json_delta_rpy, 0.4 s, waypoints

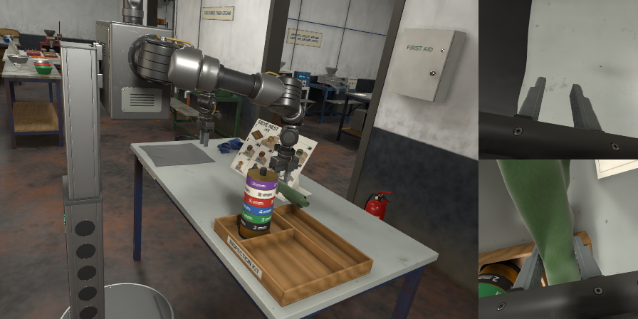R 592 -189 123, -1 0 -100, 100 6 -1, 39. L 459 307 142, 0 0 -100, 6 -100 0, 35. Base. Camera -175 -1183 654, 47 82 -34, 88 -45 12

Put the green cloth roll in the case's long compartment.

{"right": {"position": {"x": 4.3, "y": -155.5, "z": 1.4}, "rotation": {"roll": 0.1, "pitch": -0.4, "yaw": 0.6}, "grip": 0.30}, "left": {"position": {"x": -0.1, "y": 0.3, "z": -0.1}, "grip": 0.32}}
